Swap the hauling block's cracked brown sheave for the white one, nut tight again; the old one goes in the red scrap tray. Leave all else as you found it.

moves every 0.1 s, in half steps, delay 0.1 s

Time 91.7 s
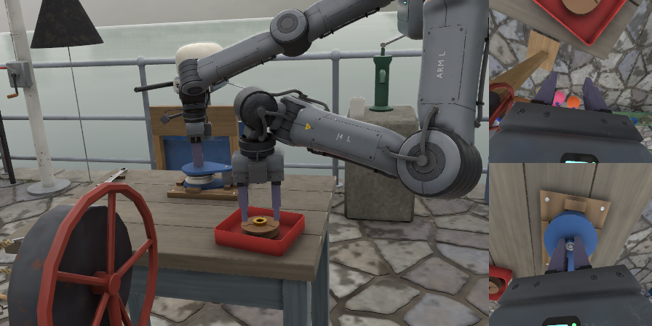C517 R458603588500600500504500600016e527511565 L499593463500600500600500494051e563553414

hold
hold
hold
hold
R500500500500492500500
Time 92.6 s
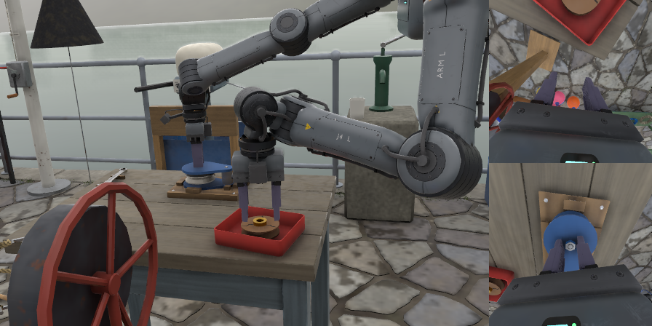C517 R458603588500600500487500599027e527511566 L499593463500600500600500494051e563553414

R500500500500390500500e513524490
R500500500500392500500
R502502498500392500500
R500500500500390500500
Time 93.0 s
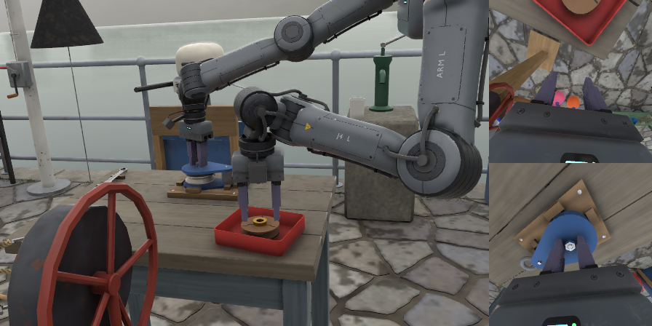C517 R458603587500600500418500557027e530515564 L499593463500600500600500494051e563553414

R500500500500390500500
R500500502500392500500
R500500502500392500500
R500500502500390500500
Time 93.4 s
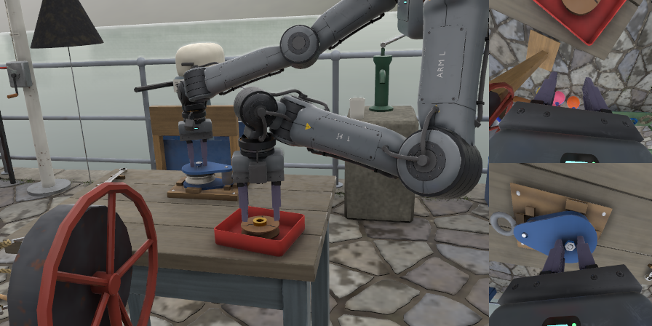C517 R458603587500600500403500477027e533520563 L499593463500600500600500494051e563553414

R500502500500390500500
R500502498498392500500
R500500500498392500500
R500500502500392502500
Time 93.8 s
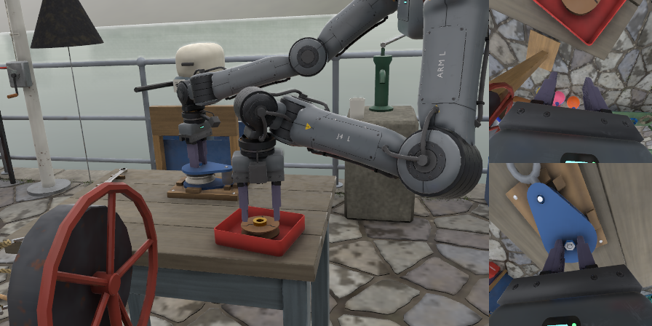C517 R458603587500600500452500412027e538527565 L499593463500600500600500494051e563553414

R500500502500392502500
R500500500500392500500
R500500500500392500500
R500500500498392500500
